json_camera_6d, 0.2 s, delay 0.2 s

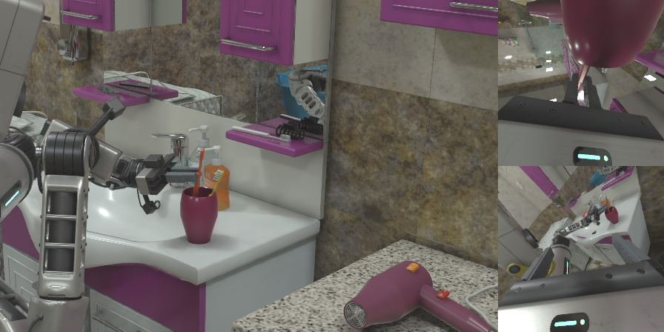R -256 -33 1355, -3 -8 100, 89 46 6, 110. L -125 20 1884, 90 1 -43, 38 -49 78, 12. Camera 762, 3 -95 -30
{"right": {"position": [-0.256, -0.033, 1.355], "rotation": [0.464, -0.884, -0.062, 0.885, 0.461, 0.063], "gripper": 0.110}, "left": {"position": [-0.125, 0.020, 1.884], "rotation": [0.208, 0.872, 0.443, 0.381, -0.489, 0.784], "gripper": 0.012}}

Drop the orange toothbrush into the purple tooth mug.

{"right": {"position": [-0.256, -0.033, 1.356], "rotation": [0.464, -0.884, -0.062, 0.885, 0.460, 0.063], "gripper": 0.110}, "left": {"position": [-0.130, 0.044, 1.901], "rotation": [0.202, 0.870, 0.450, 0.382, -0.493, 0.782], "gripper": 0.027}}
